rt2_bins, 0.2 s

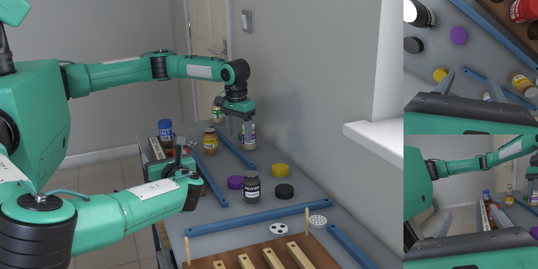R 446 -60 201, -32 95 -1, 95 32 -1, 85. L 667 187 136, 1 1 -100, -65 76 0, 70. Base. Camera 585 -1003 639, -3 92 -38, 100 0 -9

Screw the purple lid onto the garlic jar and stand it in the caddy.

0 128 128 128 128 128 128 59 117 88 122 127 129 170 93 128 128 128
